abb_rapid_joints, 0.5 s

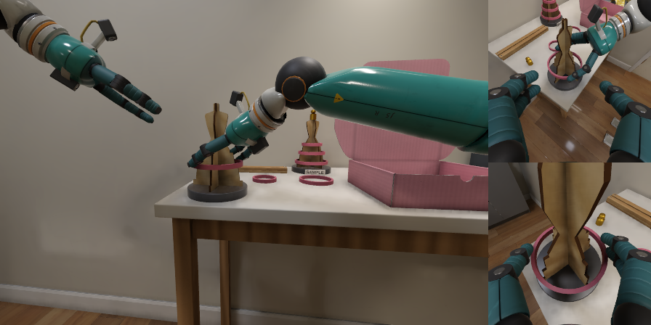R joints 93 34 -52 96 -133 52 -67, 619 132 81, 52 67 -53, 81 -58 5, 104, tips 0 -64 146, 12 53 148, -12 61 146. L joints 45 98 -4 116 -60 44 -115, 531 235 178, 47 -67 -57, -82 -58 0, 89, tips 0 54 145, 12 -53 147, -12 -52 147. Torso joints 353. Base. Head 8 8. Camera 183 13 134, 98 14 -14, 14 -99 0
T_ROB_R: MoveAbsJ [92.5,34.2,-51.9,96.0,-133.3,51.9,-66.5], vmax, fine, tool0;
T_ROB_R: g_MoveTo 103.6;
T_ROB_R: Set_thumb [0.0,-63.6,146.2];
T_ROB_R: Set_index [11.5,52.8,147.6];
T_ROB_R: Set_middle [-11.5,61.4,146.3];
T_ROB_L: MoveAbsJ [45.0,98.2,-4.4,115.7,-59.6,43.9,-115.2], vmax, fine, tool0;
T_ROB_L: g_MoveTo 89.2;
T_ROB_L: Set_thumb [0.0,53.8,145.5];
T_ROB_L: Set_index [11.5,-52.7,146.7];
T_ROB_L: Set_middle [-11.5,-52.3,146.8];
Set_torso [352.8];
Set_base [0.0,0.0,0.0];
Set_head [8.0,8.0];

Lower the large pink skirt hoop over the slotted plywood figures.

T_ROB_R: MoveAbsJ [90.7,33.5,-52.7,95.5,-135.3,50.3,-66.5], vmax, fine, tool0;
T_ROB_R: g_MoveTo 88.9;
T_ROB_R: Set_thumb [0.0,-57.2,147.3];
T_ROB_R: Set_index [11.5,52.5,147.6];
T_ROB_R: Set_middle [-11.5,51.7,147.5];
T_ROB_L: MoveAbsJ [45.0,98.2,-4.4,115.7,-59.5,43.9,-115.2], vmax, fine, tool0;
T_ROB_L: g_MoveTo 89.5;
T_ROB_L: Set_thumb [0.0,54.0,145.6];
T_ROB_L: Set_index [11.5,-52.5,146.4];
T_ROB_L: Set_middle [-11.5,-52.7,146.8];
Set_base [0.1,-0.2,0.0];
Set_head [7.9,8.0];
